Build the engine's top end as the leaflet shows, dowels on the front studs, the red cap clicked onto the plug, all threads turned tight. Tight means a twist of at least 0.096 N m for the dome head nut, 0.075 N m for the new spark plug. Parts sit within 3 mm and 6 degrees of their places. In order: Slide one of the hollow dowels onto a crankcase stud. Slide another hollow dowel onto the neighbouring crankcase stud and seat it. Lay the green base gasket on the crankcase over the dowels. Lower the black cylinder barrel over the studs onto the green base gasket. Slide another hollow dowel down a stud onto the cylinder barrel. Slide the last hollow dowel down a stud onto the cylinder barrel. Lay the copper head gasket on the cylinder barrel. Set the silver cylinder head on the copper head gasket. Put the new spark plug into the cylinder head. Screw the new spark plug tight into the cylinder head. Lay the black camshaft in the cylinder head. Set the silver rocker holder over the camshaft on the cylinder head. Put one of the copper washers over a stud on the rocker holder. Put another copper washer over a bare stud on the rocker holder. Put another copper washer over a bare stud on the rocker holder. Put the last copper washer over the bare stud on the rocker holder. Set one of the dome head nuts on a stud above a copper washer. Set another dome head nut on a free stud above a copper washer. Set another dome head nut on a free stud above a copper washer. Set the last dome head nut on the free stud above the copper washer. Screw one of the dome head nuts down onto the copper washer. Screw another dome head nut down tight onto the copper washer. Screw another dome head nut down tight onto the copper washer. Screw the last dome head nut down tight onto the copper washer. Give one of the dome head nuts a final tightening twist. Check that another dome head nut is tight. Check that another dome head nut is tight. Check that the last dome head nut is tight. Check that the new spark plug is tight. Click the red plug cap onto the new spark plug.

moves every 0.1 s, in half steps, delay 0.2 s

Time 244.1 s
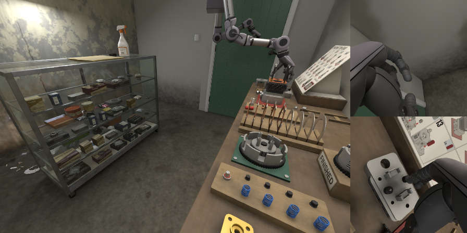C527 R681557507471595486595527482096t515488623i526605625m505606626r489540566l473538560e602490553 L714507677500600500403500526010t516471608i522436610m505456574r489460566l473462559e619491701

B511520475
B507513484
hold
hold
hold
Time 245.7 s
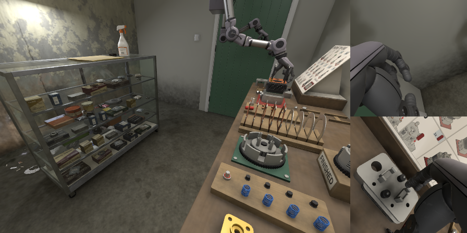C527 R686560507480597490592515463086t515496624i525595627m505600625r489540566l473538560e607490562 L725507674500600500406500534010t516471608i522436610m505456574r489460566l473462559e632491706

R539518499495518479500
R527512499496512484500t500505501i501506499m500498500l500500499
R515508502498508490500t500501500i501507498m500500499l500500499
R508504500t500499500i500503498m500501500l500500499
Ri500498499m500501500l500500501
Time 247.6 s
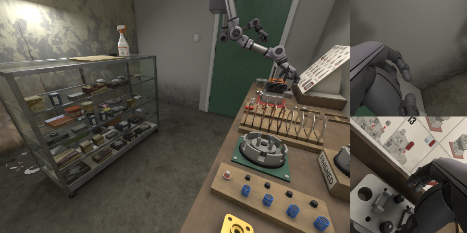C527 R695566507495599488586498449086t515496625i525597625m505597625r489540566l473538560e613489564 L725507674500600500406500534010t516471608i522436610m505456574r489460566l473462559e632491706

R500520500
R500518502
R500516500
R500512500
R500508500
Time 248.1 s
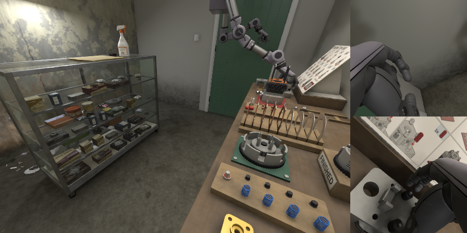C527 R696573507495599489586499449086t515496625i525597625m505597625r489540566l473538560e619487562 L725507674500600500406500534010t516471608i522436610m505456574r489460566l473462559e632491706

R500506500
hold
hold
hold
Rt500503500i500497500m500496500
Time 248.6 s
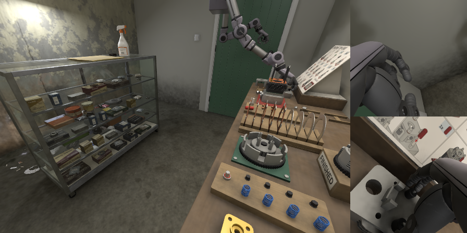C527 R696575506495599489586499449086t515496625i525597625m505597625r489540566l473538560e620486562 L725507674500600500406500534010t516471608i522436610m505456574r489460566l473462559e632491706

Rt500504500i500495500m500495500
Rt500504500m500495500
R500500500t500504500i500495500m500495500
Rt500504500i500495500m500495500
Ri500495500m500495500
Rt500499500i500495500m500501500
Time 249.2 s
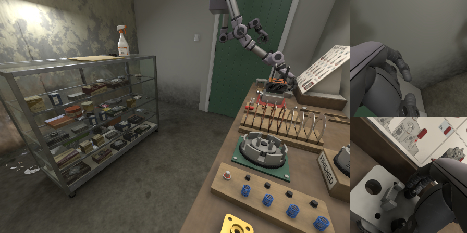C527 R696575506495599489586499449075t515501625i525591625m505591625r489540566l473538560e620486562 L725507674500600500406500534010t516471608i522436610m505456574r489460566l473462559e632491706

Rt500501500i500499500m500499500
Rt501522500i499490500m500490499r500500499l500500498
Rt502543494i498480499m500479496r500500497
Rt504556486i498471497m500474494l500500497
Rt505554486i498470496r500500497
R500498500t506554485i497468495m500474493r500500497l500500498
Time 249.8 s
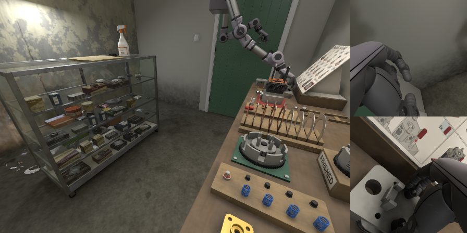C527 R696575506495599489586499449068t514504625i524589625m505586625r489540564l473538558e620486562 L725507674500600500406500534010t516471608i522436610m505456574r489460566l473462559e632491706

R502496500l500500498
R502490500i497467495r500500497l500500498
R502484500
R504476499i497466495r500501497l500501498
R507466496i497465495m500480495l500501498
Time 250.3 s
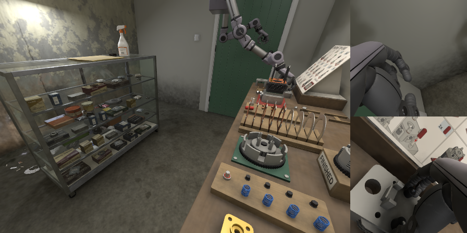C527 R695575507495599490586499449064t514507625i524591625m505582625r489540559l473538555e619486562 L725507674500600500406500534010t516471608i522436610m505456574r489460566l473462559e632491706

R505466495
R503464497r500501499l500501498
R502472500
R504484499
Rm500479494r500501499l500501499
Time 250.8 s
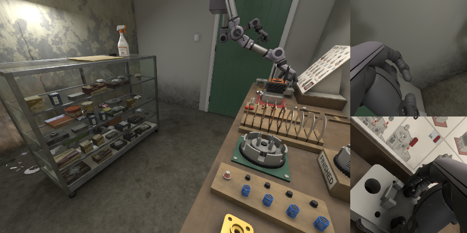C527 R695568507495599489586499449064t515507625i524591625m505582625r488542557l473539552e615488563 L725507674500600500406500534010t516471608i522436610m505456574r489460566l473462559e632491706

R503492497
hold
R501488498
R501480498
R503466497
R503454497
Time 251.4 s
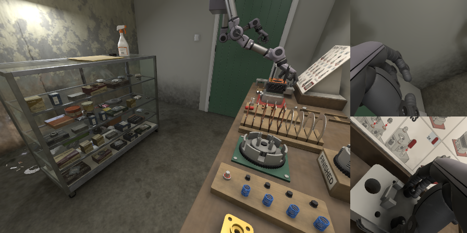C527 R695567507495599489586499449064t515507625i524591625m505582625r488543556l472540551e613489564 L725507674500600500406500534010t516471608i522436610m505456574r489460566l473462559e632491706

R502452500
R502462500
R501474498
hold
hold
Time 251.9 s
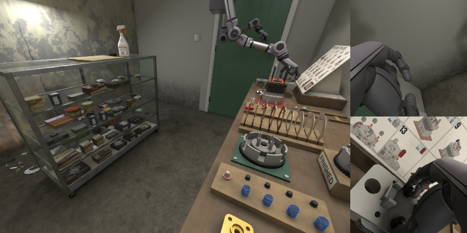C527 R695558507495599489586499449064t515507625i524591625m505582625r488543556l472540551e610490564 L725507674500600500406500534010t516471608i522436610m505456574r489460566l473462559e632491706

hold
hold
hold
hold
R506492499
hold
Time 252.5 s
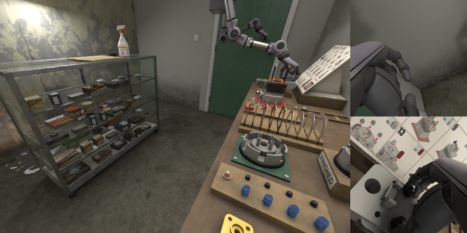C527 R695558507495599489586499449064t515507625i524591625m505582625r488543556l472540551e610490564 L725507674500600500406500534010t516471608i522436610m505456574r489460566l473462559e632491706

hold
hold
B500500501
B498499505
B496498510
B496499510
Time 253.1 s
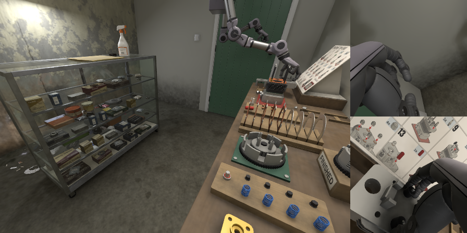C527 R696557507495599489586499449064t515507625i524591625m505582625r488543556l472540551e611490564 L725507674500600500406500534010t516471608i522436610m505456574r489460566l473462559e632491706

hold
hold
hold
hold
hold
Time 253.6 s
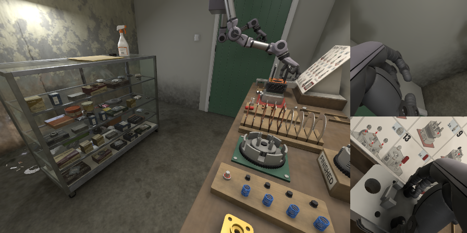C527 R698557509495599489587499451064t515507625i524591625m505582625r488543556l472540551e611490565 L723507677500600500405500532010t516471608i522436610m505456574r489460566l473462559e629491707

hold
R497484495
R492472492
R484456483
R478440476
R470418468500502500500
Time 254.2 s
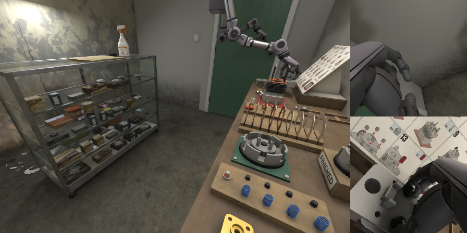C527 R696554508495599489587499451064t515507625i525591625m505582625r488543556l472540551e608490564 L723507677500600500405500532010t516471608i522436610m505456574r489460566l473462559e629491707

R461402462
R458392458
R455390457
R453392455500502500500
R448396452
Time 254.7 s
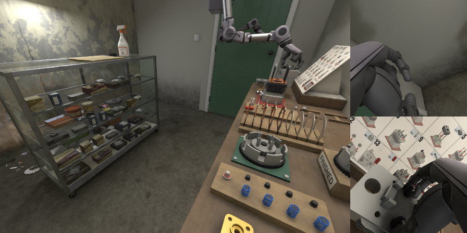C527 R687535500495599489587499451064t515507625i524591625m505582625r488543556l472540551e597490556 L723507677500600500405500532010t516471608i522436610m505456574r489460566l473462559e629491707

R438414442498502500500
R427438432
R420472426500504502500
R420494426
R430506436
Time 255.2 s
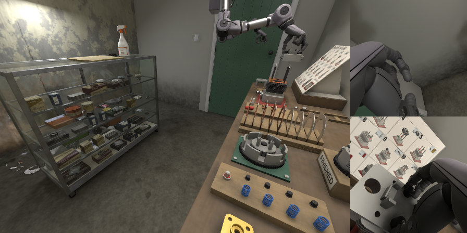C527 R671513486495599489586498450064t515507625i525591625m505582625r488543556l472540551e577479532 L723507677500600500405500532010t516471608i522436610m505456574r489460566l473462559e629491707

R445508449500502500500
R466504467
R479500480
R491494490
hold
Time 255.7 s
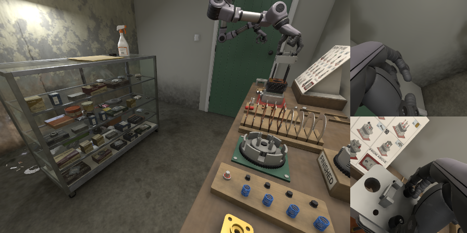C527 R655515472495599490585499448063t515508625i524591625m505581625r488543556l472540551e559458516 L723507677500600500405500532010t516471608i522436610m505456574r489460566l473462559e629491707

hold
hold
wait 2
R500494498
hold
hold
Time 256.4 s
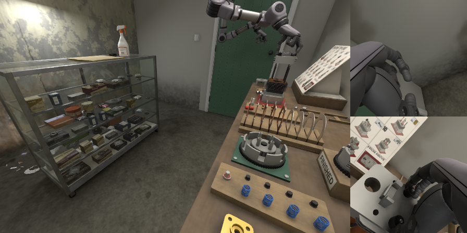C527 R653515471494599490585499448063t515508625i524591625m505581625r488543556l472540551e558456515 L723507677500600500405500532010t516471608i522436610m505456574r489460566l473462559e629491707

hold
R501494496500498500500
R501498494502496500500
R501502494504494499500
R501504496504494499500
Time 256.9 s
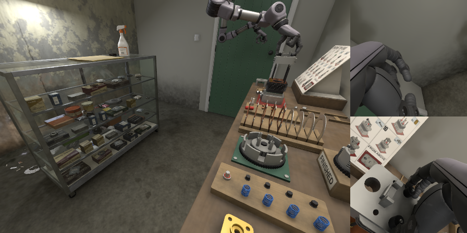C527 R653516470495599490586500449063t515508625i524591625m505581625r488543556l472540551e558455514 L723507677500600500405500532010t516471608i522436610m505456574r489460566l473462559e629491707

R501504496
R502506498
R502506498
R502506500
R502506498
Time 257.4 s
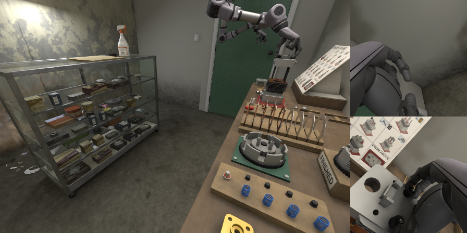C527 R653519470495600492587501451063t515508625i524591625m505581625r488543556l472540551e559456515 L723507677500600500405500532010t516471608i522436610m505456574r489460566l473462559e629491707

R502506498
R502514498
R502522498
R502532498i497464494m500481495
R502540498
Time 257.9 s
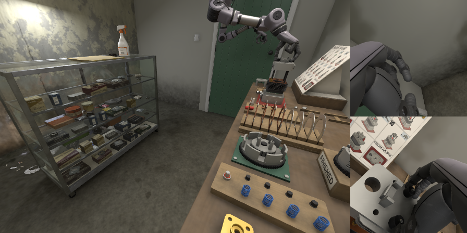C527 R653525470495600492587501451063t515508625i524591625m505581625r488543556l472540551e561463519 L723507677500600500405500532010t516471608i522436610m505456574r489460566l473462559e629491706

R502544498500500500500
R502538500
R502528498
R502516498m500485496
R502510498
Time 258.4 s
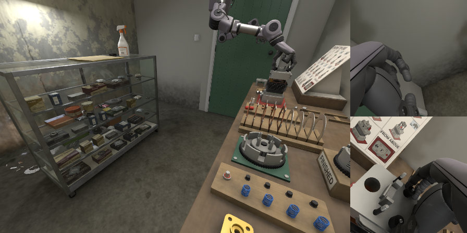C527 R653537470495600493587501452061t515508625i524591625m505578625r488543556l472540551e566472526 L723507677500600500405500532010t516471608i522436610m505456574r489460566l473462559e629491706

R502508498
R502506498
R502504498
R502500498
R502500498
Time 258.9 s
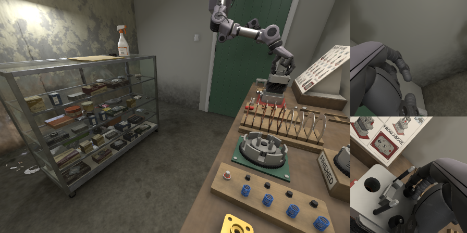C527 R653541470495600492587501451061t515508625i525591625m505578625r488543556l472540551e568474528 L723507677500600500405500532010t516471608i522436610m505456574r489460566l473462559e629491707

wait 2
R500504498t503540491i497472497m500489497
Rt501514499i499491500m500496499
Rt500501500i500501500m500501500
Rt499500500i500501500
Rt499501500i500501500m500502500
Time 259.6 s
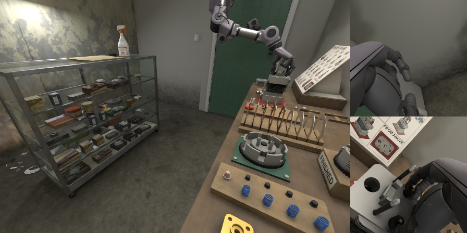C527 R653541469496600492588500452063t516506625i525591625m505578625r488543556l472540551e568474529 L723507677500600500405500532010t516471608i522436610m505456574r489460566l473462559e629491707

Rt500501500m500502500
Rt500499500i500502500m500504500
Rt501496499i501506500m500510500r500499503l500499502
Rt500492499i501508500m500515500r500499505l500499504
Ri501512499m500518500r500499505l500499504
Rt500495500i501507499m500517499r500499506l500499505
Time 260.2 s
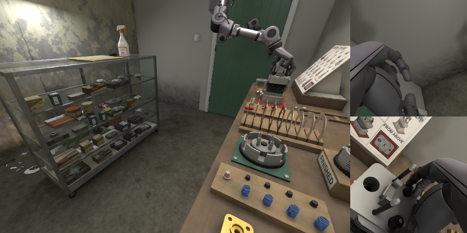C527 R653542469495600492587500451077t515501624i525599625m505588625r488542558l472539553e568475529 L723507677500600500405500532010t516471608i522436610m505456574r489460566l473462559e629491707

Rt500499501i500502500m500510500r500499505l500499504
R500498500i500498501m500499501r500498504l500499504
R502490498i500497501m500494501r500500504
R502478498i500497501r500500504
R502460498i500497501m500497500
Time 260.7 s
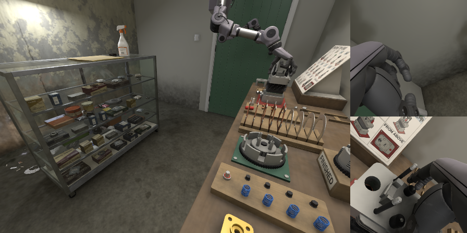C527 R653542470495600492587500451091t515497625i526605625m505601625r489539565l473538559e568475529 L723507677500600500405500532010t516471608i522436610m505456574r489460566l473462559e629491707

R503446497
R502438498i500497500m500499500
R500438500i500497500r500500499
R500438500i500498500r500500498
R500444500i500498500
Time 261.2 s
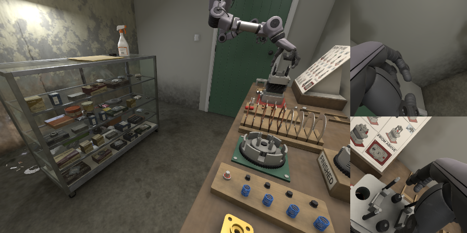C527 R653529469495600492587500451086t515497625i525600626m505597625r489540568l473538559e563468523 L723507677500600500405500532010t516471608i522436610m505456574r489460566l473462559e629491707

R500458500i500498500
R500474500i500498500
R500488502
hold
R500500500
